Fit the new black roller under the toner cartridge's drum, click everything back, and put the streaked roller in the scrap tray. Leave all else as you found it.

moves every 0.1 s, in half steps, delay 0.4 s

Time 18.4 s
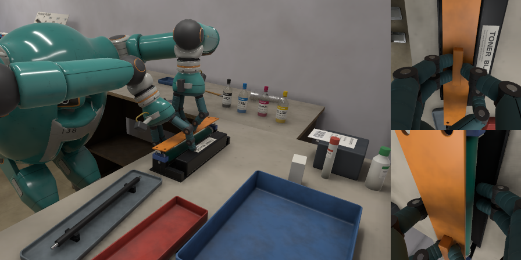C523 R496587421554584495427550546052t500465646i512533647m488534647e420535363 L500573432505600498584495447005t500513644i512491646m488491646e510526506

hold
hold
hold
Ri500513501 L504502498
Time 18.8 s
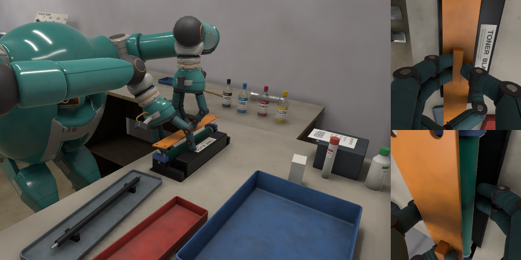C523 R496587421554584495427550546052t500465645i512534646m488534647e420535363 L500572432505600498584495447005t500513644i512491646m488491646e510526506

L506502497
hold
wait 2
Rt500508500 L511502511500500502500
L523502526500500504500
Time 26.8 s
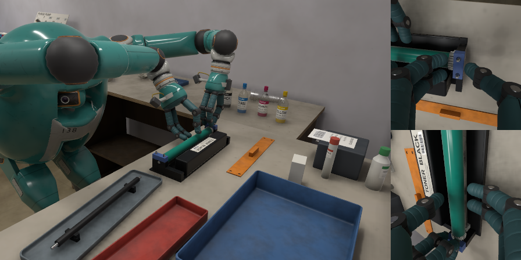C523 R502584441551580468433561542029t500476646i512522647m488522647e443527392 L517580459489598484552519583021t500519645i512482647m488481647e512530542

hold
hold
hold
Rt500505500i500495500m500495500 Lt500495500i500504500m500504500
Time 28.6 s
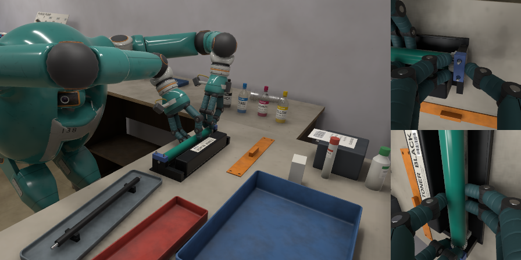C523 R504587440551580468432561542017t500483645i512517646m488517646e444530391 L516581459489598482553521582015t500520646i512487648m488487647e512531543

Lt500472486i500521489m500521489
Lt500461475i500531481m500531481
Lt500461475i500533480m500532480
Rm500476489 Lt500464477i500534479m500534479
Lt500464477m500533480
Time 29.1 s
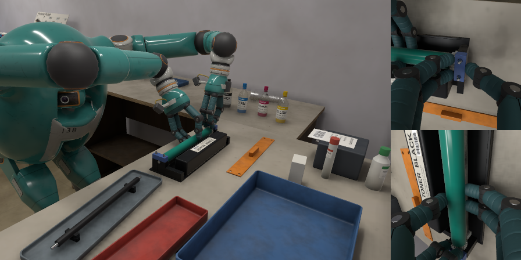C523 R504587440551580468433561542017t500483644i512517646m488517646e444530391 L516581459489598482553521582012t500519646i512491648m488491647e512531543

R500504500
R500512500
R500520500
R500524500t500529484i500475489
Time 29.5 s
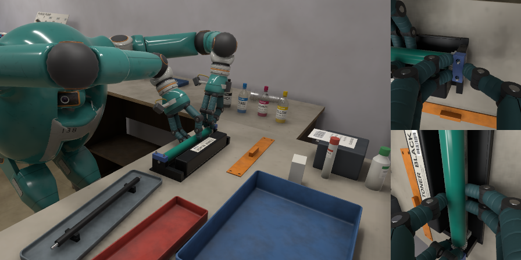C523 R504587440551580468433561542017t500483644i512517646m488517646e444530391 L516581459489598482553521582009t500515644i512490648m488490647e512531543

R500526500t500532483i500475489m500475489 L502510502
Rt500535480i500474488m500474488 L502504502
Rt500536479 L502498502
L502488502
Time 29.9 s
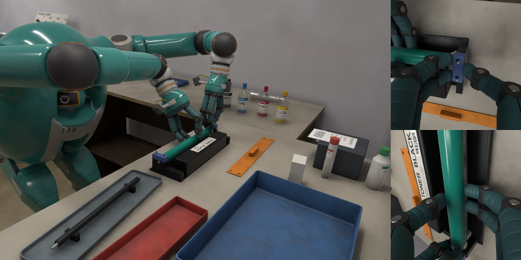C523 R504587440552579468433562542017t500482644i512516645m488516645e444530391 L516581459489598482553521582009t500515644i512490648m488490647e512531543

L502480502
L500472500
L500462500
L502470500
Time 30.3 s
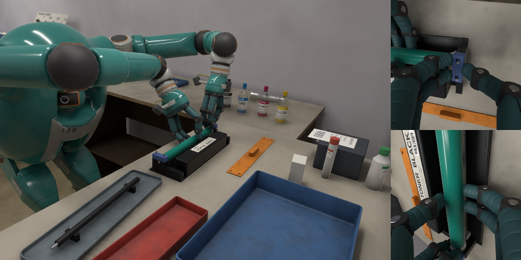C523 R504588440553579468433562542016t500481644i512514645m488515645e444530391 L517581459489598483552520583009t500515644i512489648m488489648e512531543

R500518498 L504478500
R500508498 L502490498
R500504498
R500504498
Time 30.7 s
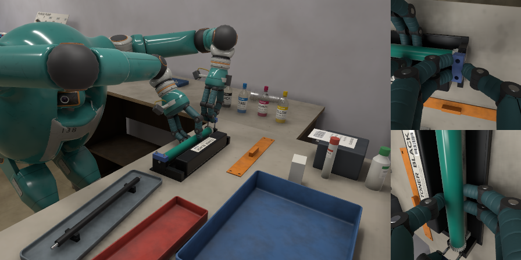C523 R504588441553579468434562542016t500481644i512514645m488515645e444530392 L516576459490598483553520583007t500515643i512490647m488490647e512529543

hold
Rt500534480i500474487
hold
Rt500518493i500486495m500486495 L505502508
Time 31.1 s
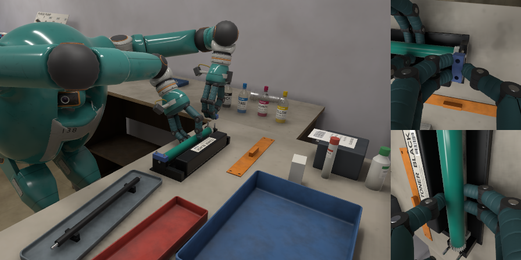C523 R504587441552579468433561542016t500481644i512515646m488515645e444530391 L517574459489598484553519583007t500515643i512490647m488490647e512528542

Rt500500501i500499500m500499500 L512502517
Rt500499500i500501500m500501500 L522504534502500500500
Rt500498500i500503500m500503500 L531510551e490494539
R500502500t500499499 L536520557502500502500
R496498502 L531532551502500500500
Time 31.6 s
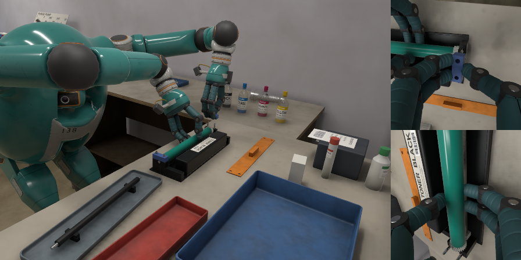C523 R504587440552579468433561542017t500481644i512515646m488516645e444530391 L517574460490598484553519583007t500515643i512490647m488490647e512528542

R492488505 L522546538502500500500
R485476510 L514556523502500500500
R477466512 L507554511
R471456513502502500500i500503500m500502500 L503542506
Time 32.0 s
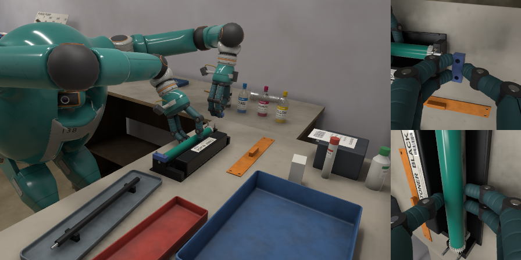C523 R504588440551579468433561542023t500478645i512518646m488518646e444530391 L523576469489598485553519583007t500515643i512490647m488490647e510528550

R470454499510512501500t500500501m500503500e489472491 L502528502
R470460479522524502500t500499501m500503501e479482470 L500518500
R474470458535538505500i500502501e469494451 L500508500
R478482446543550506500e464510441
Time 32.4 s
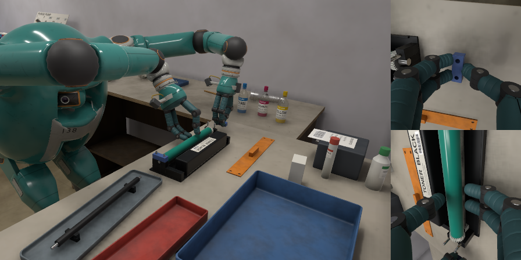C523 R500582443551580468433561542024t500478644i512519646m488519646e443526392 L526588475489598486553518583007t500515643i512490647m488490647e509532554

R482488440549556505500i500501500 L500500500
R484494439551558505500
R484498441547560507500
R484500441543562512500
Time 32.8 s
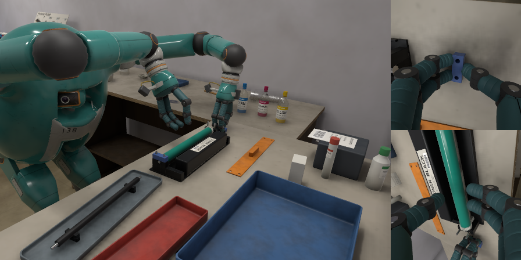C523 R494574437543586474443549566028t500477645i512522647m488522647e437525382 L527591475489598486553518583007t500515643i512490647m488490647e509533555

R484502441540564516500
R484506439536564518500
R482508438534564521500
R482506440532564521500
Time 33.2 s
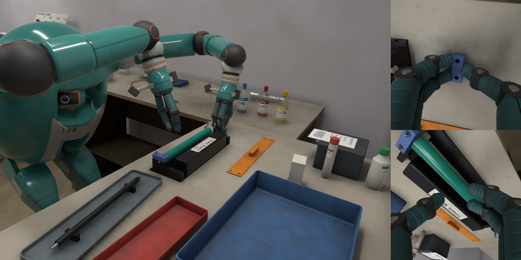C523 R490573426532594488474521594028t500477645i512522646m488522647e429529372 L527591475489598486552518583007t500515643i512490647m488490647e509533555

R485504449528554519500
R490504463522538514500
R494504479513522507500
R497502492504510502500
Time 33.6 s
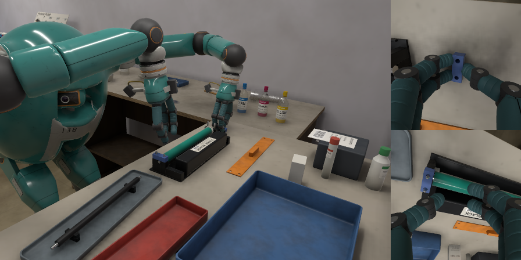C523 R486574412516599506527490596028t500477645i512522646m488522647e419534362 L527591475489598486552518583007t500515643i512490647m488490647e509533555

R500500498
hold
hold
hold
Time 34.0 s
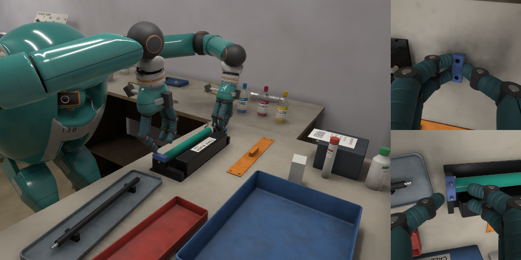C523 R484575405510598516551481584028t500477645i512522646m488522647e415536359 L527591475489598486552518583007t500515643i512490647m488490647e509533555

hold
L500498498
hold
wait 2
Rt500503499i500498499m500497499 Lt500481491i500518492m500518492
